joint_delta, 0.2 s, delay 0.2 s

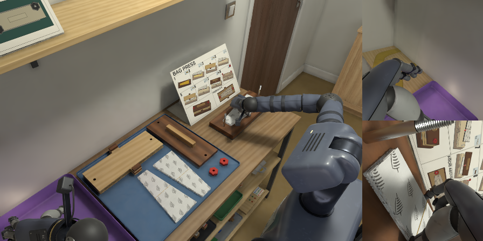R joints 85 76 -104 95 32 -57 35, 549 -577 49, -3 -61 -79, 100 -6 1, 58, tips 15 -3 125, 15 95 126, 6 45 63, -10 43 56, -22 42 51. L joints 92 82 -52 111 62 -82 99, 535 447 421, 69 -33 -65, -48 -87 -7, 96, tips 15 12 123, 21 -106 124, 4 -106 125, -13 -107 122, -28 -104 102. Torso joints 623. Camera 66 488 1029, 47 -56 -68, -77 -64 -1

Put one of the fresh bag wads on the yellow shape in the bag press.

R500500500500500500500507t500495499i500507499m500499510r500497508l500498504
